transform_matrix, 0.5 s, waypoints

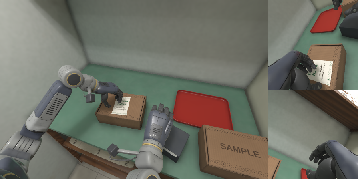R 459 38 1001, 76 12 -64, 65 -7 76, 23, tips 15 28 124, 22 65 125, 4 66 125, -12 66 122, -27 68 109. L 491 249 954, 1 0 -100, -80 60 -1, 36, tips 15 -21 125, 21 -73 125, 4 -73 125, -12 -73 122, -27 -75 109. Base. Camera 179 -17 1411, 65 31 -69, 38 -92 -6
right matrix: -0.048 0.649 0.760 0.459 0.990 -0.068 0.121 0.038 0.130 0.758 -0.639 1.001; gripper: 0.023; thumb: 0.015 0.028 0.124; index: 0.022 0.065 0.125; middle: 0.004 0.066 0.125; ring: -0.012 0.066 0.122; little: -0.027 0.068 0.109
left matrix: -0.602 -0.798 0.015 0.491 -0.799 0.602 -0.004 0.249 -0.006 -0.014 -1.000 0.954; gripper: 0.036; thumb: 0.015 -0.021 0.125; index: 0.021 -0.073 0.125; middle: 0.004 -0.073 0.125; ring: -0.012 -0.073 0.122; little: -0.027 -0.075 0.109
base: 0.000 0.000 0.000

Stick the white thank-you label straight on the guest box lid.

right matrix: -0.048 0.649 0.760 0.458 0.990 -0.067 0.120 0.039 0.129 0.758 -0.639 1.001; little: -0.028 0.068 0.109
left matrix: -0.488 -0.863 0.133 0.444 -0.873 0.483 -0.069 0.350 -0.005 -0.149 -0.989 0.988; gripper: 0.037; index: 0.020 -0.072 0.125
